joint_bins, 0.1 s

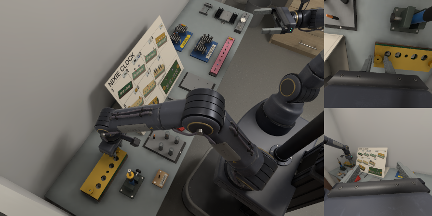R joints 41 -11 -20 125 68 89 52, 326 -315 1110, 76 64 -7, 64 -76 -5, 110. L joints -2 36 -32 85 0 56 167, 495 390 865, 0 -1 -100, -19 98 -1, 33. Torso joints 454. Camera 183 595 1759, 27 -44 -86, -80 -60 5

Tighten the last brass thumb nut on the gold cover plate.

128 128 128 128 128 128 128 255 128 128 128 128 128 128 128 1 128
